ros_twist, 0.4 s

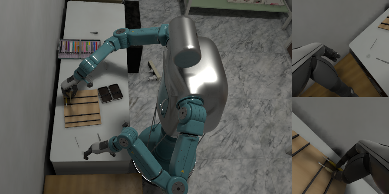R 624 -73 226, -2 10 -100, 99 12 -1, 4, tips 15 33 125, 16 60 125, 6 44 74. L 465 322 333, 0 0 -100, -100 0 0, 96, tips 15 12 123, 21 -106 124, 4 -106 125. Base. Camera 471 874 1598, -15 -56 -82, -99 9 13

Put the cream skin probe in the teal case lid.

right_twist: {linear: {x: -0.009, y: 0.007, z: -0.044}, angular: {x: 0.12, y: 0.02, z: -0.02}}
right_gripper: {position: 0.004}
right_thumb: {thumb_x: 0.000, thumb_y: 0.000, thumb_z: 0.000}
right_index: {index_x: 0.000, index_y: 0.000, index_z: 0.000}
right_middle: {middle_x: 0.000, middle_y: 0.000, middle_z: 0.000}
left_twist: {linear: {x: 0.000, y: 0.000, z: 0.000}, angular: {x: 0.00, y: 0.00, z: 0.00}}
left_gripper: {position: 0.096}
left_thumb: {thumb_x: 0.000, thumb_y: 0.000, thumb_z: 0.000}
left_index: {index_x: 0.000, index_y: 0.000, index_z: 0.000}
left_middle: {middle_x: 0.000, middle_y: 0.000, middle_z: 0.000}
cmd_vel: {linear: {x: 0.000, y: 0.000}, angular: {z: 0.000}}
